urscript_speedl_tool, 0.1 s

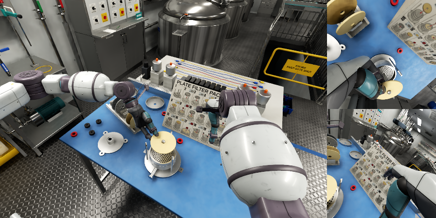R 213 523 469, 1 100 0, 14 0 99, 119, tips 21 -28 143, 30 144 145, 6 144 146. L -23 609 478, 64 16 -75, 10 -99 -12, 0, tips 21 -47 153, 30 -66 155, 6 -68 154. Base. Camera 773, 2 68 73, 100 -2 0

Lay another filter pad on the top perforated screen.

speedl(in_tool([0.000, 0.000, 0.000, 0.00, 0.00, 0.00]), a=5) # right
rq_move(0) # right
set_thumb([0.000, 0.000, 0.000]) # right
set_index([0.000, 0.000, 0.000]) # right
set_middle([0.000, 0.000, 0.000]) # right
speedl(in_tool([-0.004, -0.041, 0.013, 0.65, 0.01, 0.03]), a=5) # left
rq_move(255) # left
set_thumb([0.000, 0.000, 0.000]) # left
set_index([0.000, 0.000, 0.000]) # left
set_middle([0.000, 0.000, 0.000]) # left
set_base([0.000, 0.000, 0.00])
